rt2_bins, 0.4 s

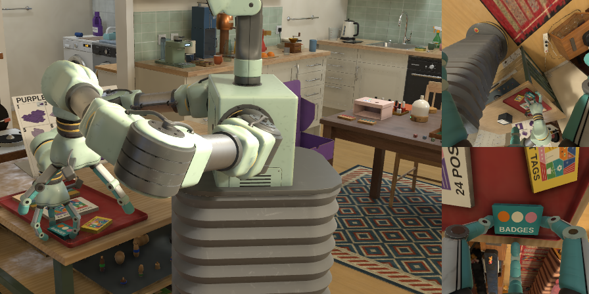R 517 -144 908, 0 0 -100, -30 95 0, 69, tips 0 -46 147, 42 28 146, -27 15 145. L 378 244 1169, 0 -21 -98, 87 49 -10, 142, tips 0 109 127, 95 -55 129, -95 -55 129. Base. Camera 216 1235 1587, -10 -95 -30, -99 10 3

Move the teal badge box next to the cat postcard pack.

0 127 116 152 128 129 126 172 128 133 127 122 123 126 134 124 126 128 128 128 128 128 128 0 128 128 128 128 128 128 128 128 128 128 128 128
